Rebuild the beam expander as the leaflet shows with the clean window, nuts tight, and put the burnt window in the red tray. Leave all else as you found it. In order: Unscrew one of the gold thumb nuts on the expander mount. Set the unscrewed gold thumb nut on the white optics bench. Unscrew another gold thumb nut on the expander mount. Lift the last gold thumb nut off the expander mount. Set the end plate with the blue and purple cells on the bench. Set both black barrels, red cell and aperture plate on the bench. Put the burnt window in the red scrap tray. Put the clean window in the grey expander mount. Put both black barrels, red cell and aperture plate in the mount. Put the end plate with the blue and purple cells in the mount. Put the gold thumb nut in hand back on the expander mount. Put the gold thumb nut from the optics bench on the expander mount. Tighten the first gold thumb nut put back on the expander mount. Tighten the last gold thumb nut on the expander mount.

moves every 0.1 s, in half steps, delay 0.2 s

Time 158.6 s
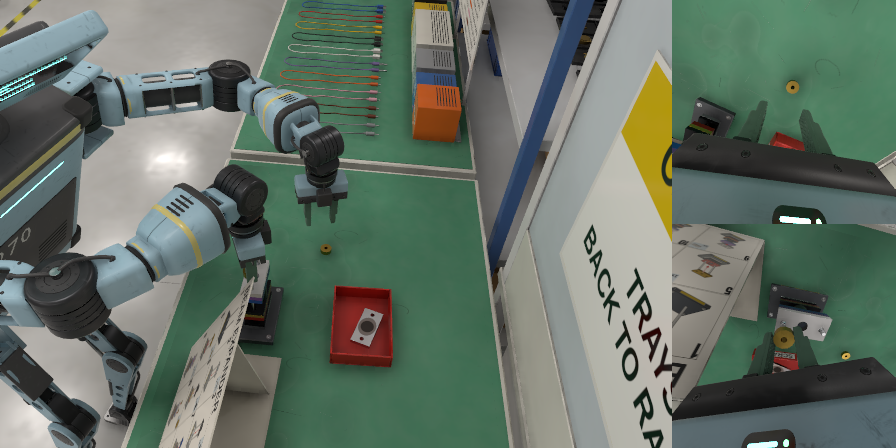C545 R466715429500600500466500594027e412665374 L502737485499600500597501525046e445679536

L508552502501500498500
L503540502
L502522501
hold
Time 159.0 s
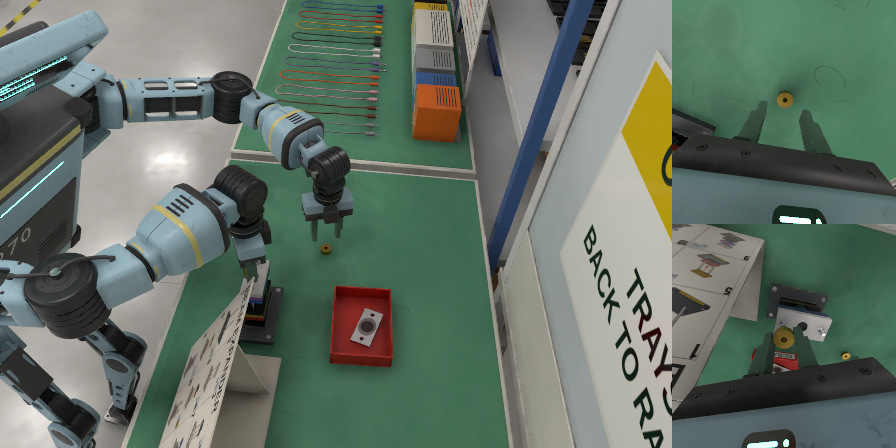C545 R466715429500600500466500594027e412665374 L504749486500600500597500526046e446684534

hold
hold
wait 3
R500504500500492500500 L500516500500500500497
R501510498500484500500 L500532500
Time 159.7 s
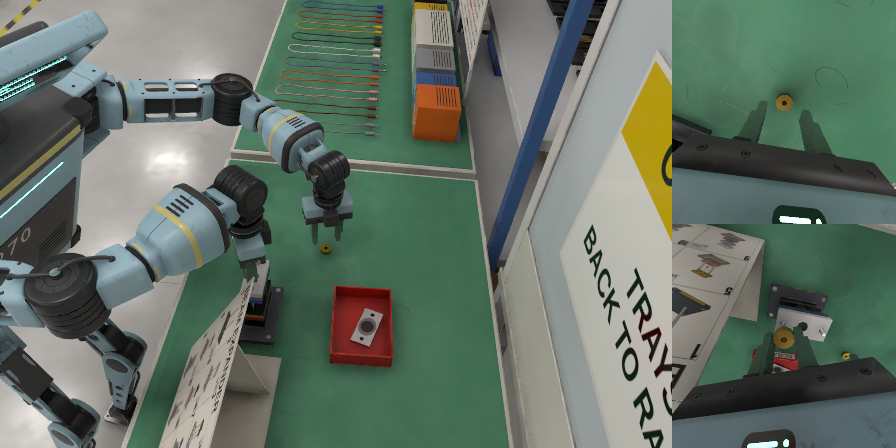C545 R466715429500600500466500594027e412665374 L504750486500600500597500526046e446684534

R501516498500476500500 L500538500500500500497
R501518498500470500500 L503532499
R498518499500476500500 L500526500
R498516499500486500500 L500522500500500500478
